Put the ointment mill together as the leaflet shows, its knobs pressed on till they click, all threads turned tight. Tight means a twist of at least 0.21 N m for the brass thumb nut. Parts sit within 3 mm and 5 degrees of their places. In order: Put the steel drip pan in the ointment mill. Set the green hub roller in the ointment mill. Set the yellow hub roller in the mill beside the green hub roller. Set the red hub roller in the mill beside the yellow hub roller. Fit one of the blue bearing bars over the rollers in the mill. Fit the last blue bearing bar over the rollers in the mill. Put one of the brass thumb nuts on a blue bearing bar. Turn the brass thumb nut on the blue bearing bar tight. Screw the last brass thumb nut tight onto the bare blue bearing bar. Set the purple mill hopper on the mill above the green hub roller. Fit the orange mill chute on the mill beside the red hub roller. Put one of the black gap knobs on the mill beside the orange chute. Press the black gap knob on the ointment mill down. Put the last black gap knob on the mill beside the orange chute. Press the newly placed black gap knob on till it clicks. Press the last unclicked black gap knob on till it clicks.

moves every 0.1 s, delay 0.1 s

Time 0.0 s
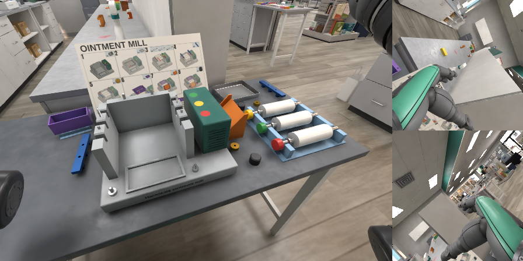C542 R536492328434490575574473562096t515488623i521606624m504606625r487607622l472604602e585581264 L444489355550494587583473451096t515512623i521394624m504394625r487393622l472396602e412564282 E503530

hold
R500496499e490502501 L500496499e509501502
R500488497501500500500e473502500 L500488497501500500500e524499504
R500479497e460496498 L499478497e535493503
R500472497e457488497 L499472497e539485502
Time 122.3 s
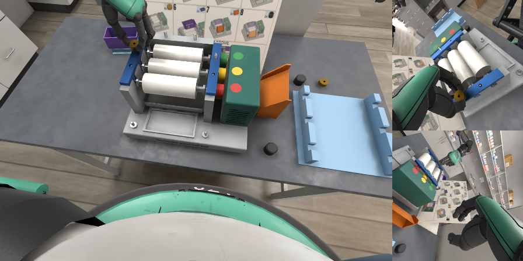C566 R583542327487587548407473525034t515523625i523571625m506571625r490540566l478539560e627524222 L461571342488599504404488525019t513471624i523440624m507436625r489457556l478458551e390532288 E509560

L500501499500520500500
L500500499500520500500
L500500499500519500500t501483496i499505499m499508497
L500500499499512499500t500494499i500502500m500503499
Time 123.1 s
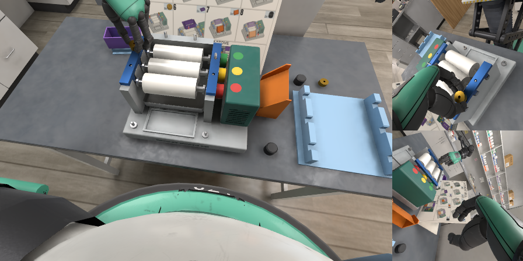C566 R583542327487587548407473525034t515523625i523571625m506571625r490540566l478539560e627524222 L462572342493600505415491552024t514476625i524439624m507436625r489457556l478458551e394534293 E509560

L503499499499499498500t500499499i500497500m500497500
L504499498499499498500t500504499i500490501m500491500r500501502l500501501
L504499498498498498500t500499499i500495501m500497500
L504499498498498498500t500502499i500492501m499494501r500502506l501502505
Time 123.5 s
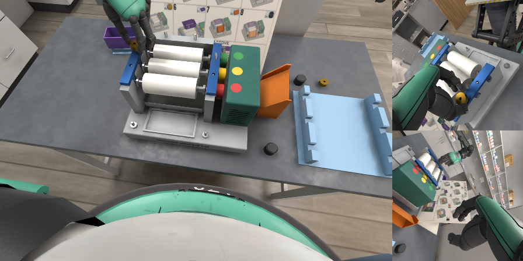C566 R583542327487587548407473525034t515523625i523571625m506571625r490540566l478539560e627524221 L463571341495600503414494551036t515482625i524432625m507430625r490458557l478459552e394534292 E509560

L503499499499499498500t500499499r500501503l501501504
L503499499499499498500t500503499i500491500m500491500r501503504
L503499499499499498500t500498500i500497500m500497500r501502504l501501503
L503499499498498498500t500503500i500493500m500493500
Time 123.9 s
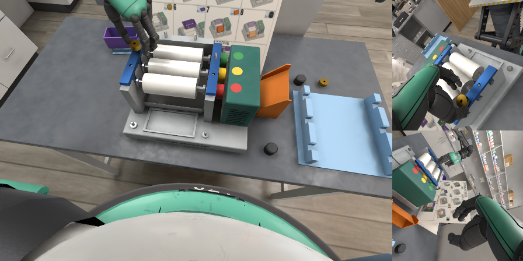C566 R583542327487587548407473525034t515523625i523571625m506571625r490540566l478539560e627524221 L464571341498600501413497550048t515486624i524424626m506423625r490461562l478460556e394535292 E509560

L503499499499498498500t500506500i500491500m500492500r500500502l501501503e499497499
Li500492500r500499501l500500502
L500499499500500499500t500504500r499499501
Lt500501500m500499500
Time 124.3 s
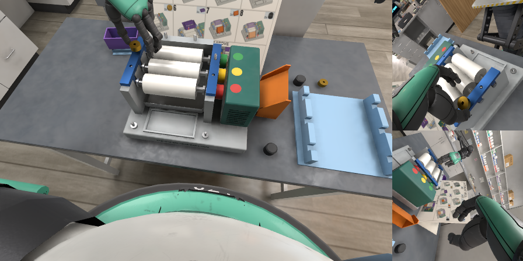C566 R583542327487587548407473525034t515523625i523571625m506571625r490540566l478539560e627524222 L465572341500600500412500548061t515492624i524416626m506416625r490460565l479461559e393534292 E509560

Lt500499500r500500501
L502500501t500498500
L509500504
L518500507
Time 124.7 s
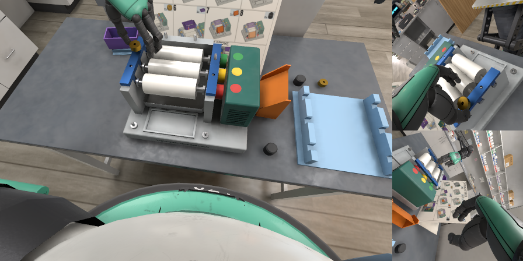C566 R583542327487587548407473525034t515523625i523571625m506571625r490540566l478539560e627524222 L466572341500600500412500548062t516493624i524416626m506416625r490460566l479461559e394534293 E509560

L522499502
L522499493t498495500
L515499483t500492501
L505500477t502491501
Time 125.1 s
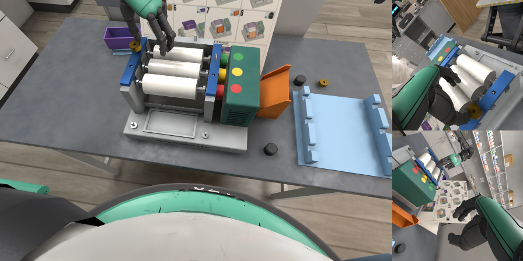C566 R583542327487587548407473525034t515523625i523571625m506571625r490540566l478539560e627524221 L474571338500600500413500549062t510492624i524416626m506416625r490460566l479461559e397535295 E509560

L493500479t505492501
L484500484
L479500496t503501500
L480500506t501504500
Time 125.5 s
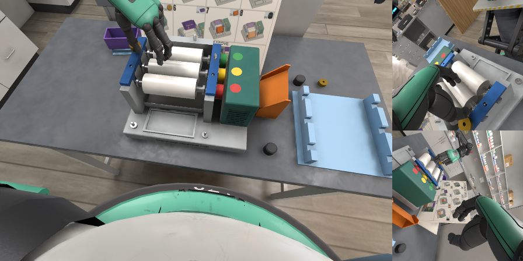C566 R583542327487587548407473525034t515523625i523571625m506571625r490540566l478539560e627524222 L469572334500600501413500548055t516486625i524416626m506416625r490460566l479461559e392535290 E509560

L487500516t499505500
L497500521
L508500520t496504499e514498515
L516499515t493503499
